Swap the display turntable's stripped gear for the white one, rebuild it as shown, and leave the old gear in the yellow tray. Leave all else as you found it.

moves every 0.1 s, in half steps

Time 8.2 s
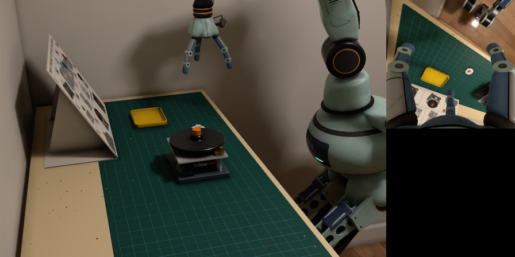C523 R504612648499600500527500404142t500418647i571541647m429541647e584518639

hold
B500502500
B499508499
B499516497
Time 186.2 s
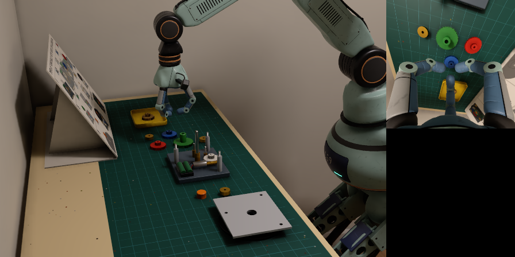C523 R479635595500600500400500504021t500481632i516509632m484509632e559538606

R476562539498490499500
R487548525500494500500
R495526509
hold
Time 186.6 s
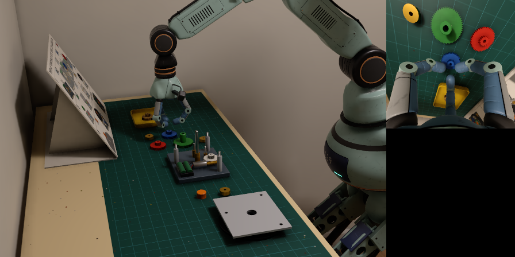C523 R476643599500600500400500500021t500481632i516509632m484509632e554543607

hold
hold
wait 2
R500516500
R500532500
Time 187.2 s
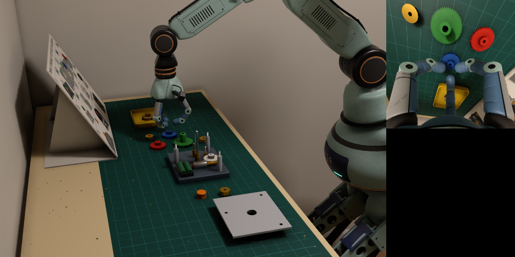C523 R476644599500600500400500500021t500481632i516509632m484509632e553543607

R500534500
R500524500500498500500t500505500i496498500m504498500
R502518501
R502510501m504498500
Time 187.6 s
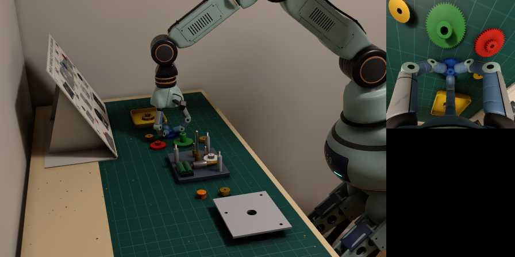C523 R476650599500600500400500499015t500485632i514508632m486508633e551546607

R500504500t500504500i496498500m504498500
R500502500t500499500i500500501m501500500
Rt500501499i497498498m503498498
Rt500504497i493496495m507496495
Rt500507495i491495493m509495493
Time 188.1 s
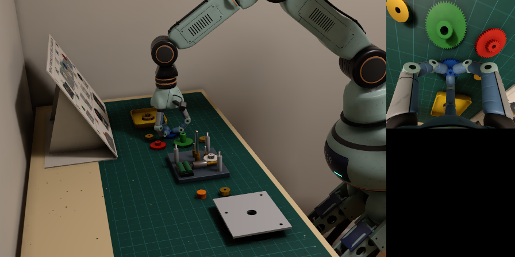C523 R476651599500600500400500499011t500486632i512506632m488506632e551546607

Rt500506496
R500498500m508495495
R500482500i493496495
R500464497
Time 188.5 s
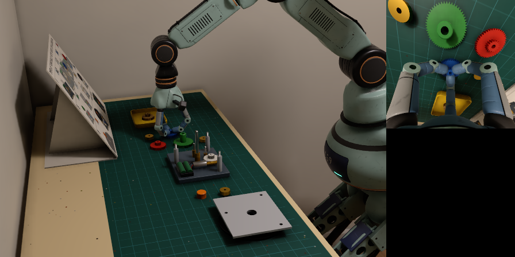C523 R476649599500600500400500499010t500487631i511506631m489506632e552545607

R510442485500496500500
R518426471500490500500
R527418457500486500500
R530418447500486500500
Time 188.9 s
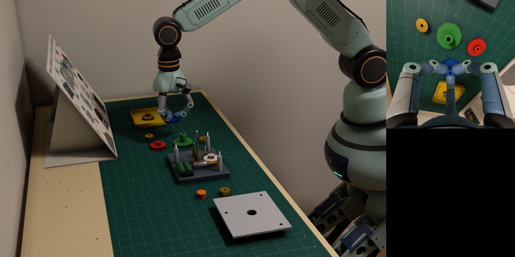C523 R479637595500600500400500494010t500487631i511506631m489506632e559538606

R534422443501484498500
R538426438500484497500
R540432432498484499500
R544438427498482499500
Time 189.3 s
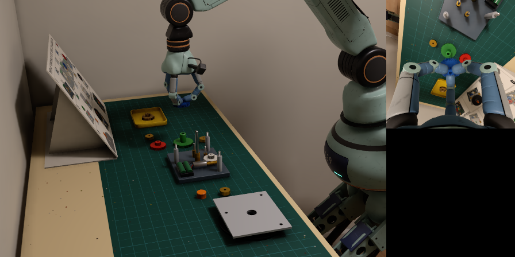C523 R488618580500600500402500481010t500487631i511506631m489506632e568532602

R546454424500482500500
R545474426500484500500
R543502432500486497500
R536532444500486497500
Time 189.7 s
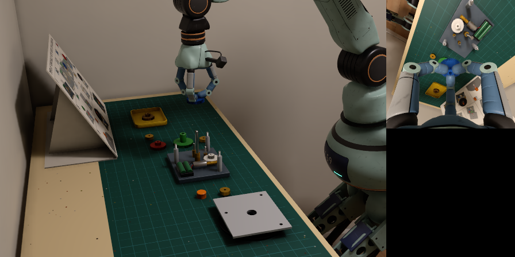C523 R496612565499600500405500470010t500487631i511506631m489506632e574529599

R525562456498486499500
R518580471498486499500
R511584486500488500500
R506578492499490502500
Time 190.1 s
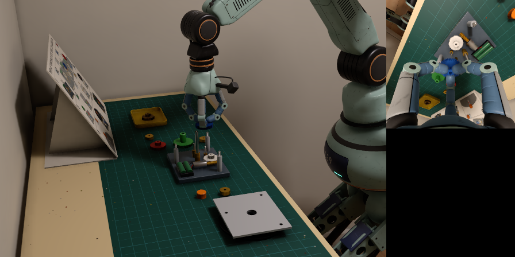C523 R501626557501600500408501460010t500487631i511506631m489506632e571531595

R503562497
R500542500
R500522500
hold
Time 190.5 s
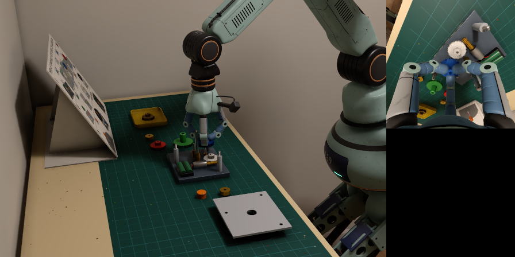C523 R502638556500600500410500457010t500487631i511506631m489506632e568534593

Rm507494494
hold
hold
R500504500
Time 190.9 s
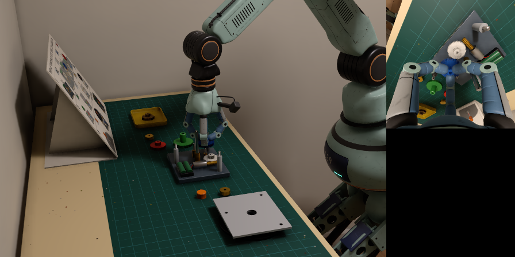C523 R502638556500600500410500457010t500487631i511506631m489506631e568534593

R500508500
R500510500
R500510500
R500510500
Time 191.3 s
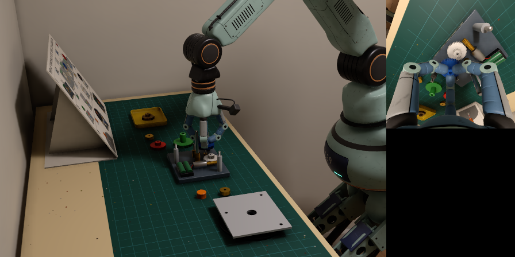C523 R502640556500600500410500457010t500487631i511506631m489506631e567534593

R500508500
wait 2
R500500500
hold
R500502500
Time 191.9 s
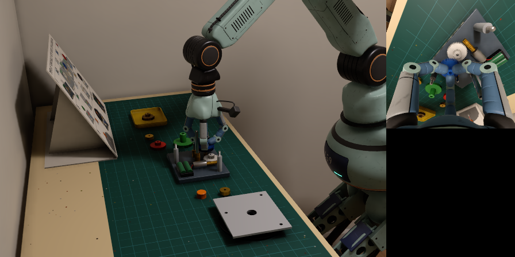C523 R502641556500600500410500457010t500487631i511506631m489506631e567535592

R500508500
R500514500
R500512500
R500508500
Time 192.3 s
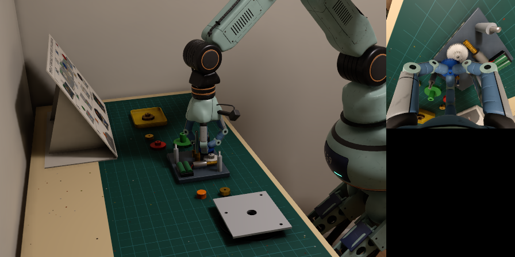C523 R502644556500600500410500457010t500487631i511506631m489506631e566536592

R500506500
R500506500t500504498i495497497m506496496
Rt500501499i498499499m502498499
Rt500499500i501501500m499500500
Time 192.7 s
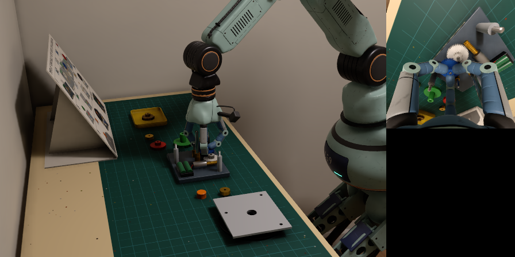C523 R502645556500600500410500457011t500486632i511506631m488506632e566536592

Rt500497500i503502500m497502500
Rt500496500i503502500m497502500
hold
Rm498501500
hold
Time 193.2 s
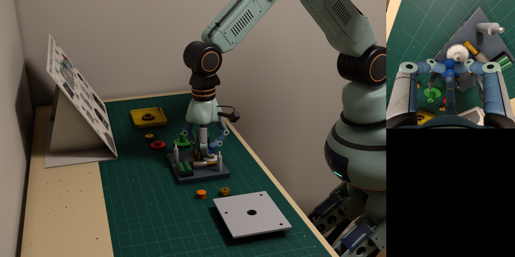C523 R502645556500600500410500457018t500482631i514508631m485508631e566536592

Rm498501500
Rm499500500
hold
Ri501500500
hold
R500496500
R500480500
R499460502500498500500i501501500m500501500
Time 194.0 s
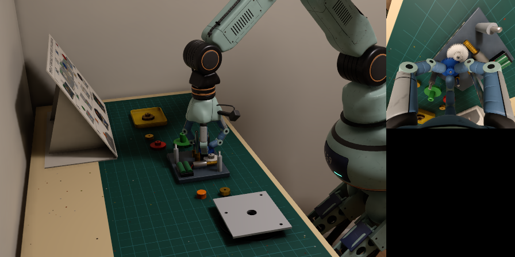C523 R502643556500600500410500457019t500482632i515508631m484508631e567535592

R497436503500494500500i501501501m499501501
R495416503500490500500t500499501
R486410507500486500500i501501501m499501501
R477410515501484498500
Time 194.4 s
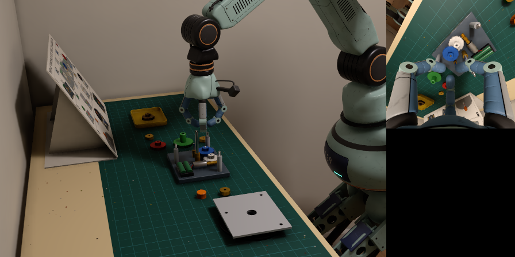C523 R500626557499600500413499451021t500481632i516509632m484509632e571531595

R467428525501484498500
R453446532500486500500
R441478540500486500500
R435506545500484500500
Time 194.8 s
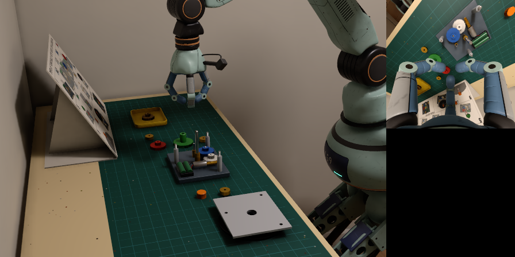C523 R491614564500600500419500441022t500481632i516509632m484509632e569532597

R432532548500482500500
R436552546500482500500
R440566544500482500500
R448572538502484501500
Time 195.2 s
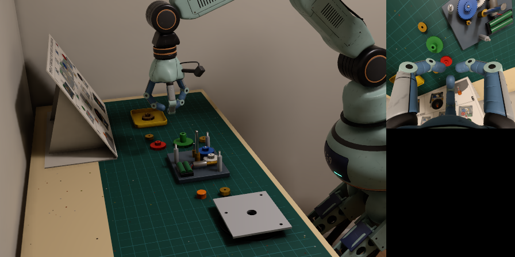C523 R477624574501600500428500430022t500481633i516509632m484509632e557541599

R456576531502486501500
R464574525499486502500
R476562517499490502500
R488548511500494503500
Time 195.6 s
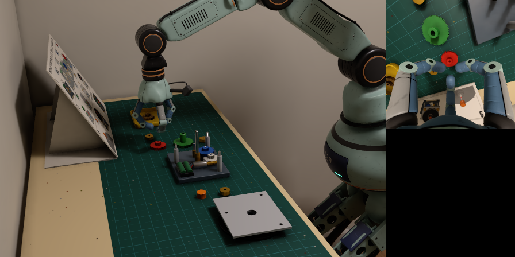C523 R469640580501600500435500424022t500481633i516509632m484509632e549550599

R497526503
hold
R500500500500500500500
hold
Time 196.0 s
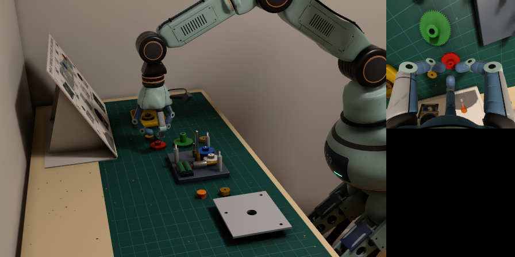C523 R469643581500600500436500423022t500481633i516509632m484509632e548551599

R500502500
R501516498
R501530498
R500532500
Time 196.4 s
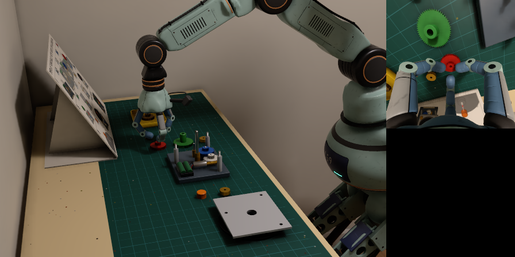C523 R469646581500600500436500423022t500481633i516509632m484509632e547552599

R500526500t500505500i496498500m504498500
R500516500
R500510500t500505500i496498500m504498500
Rt500504500i496498500m504498500
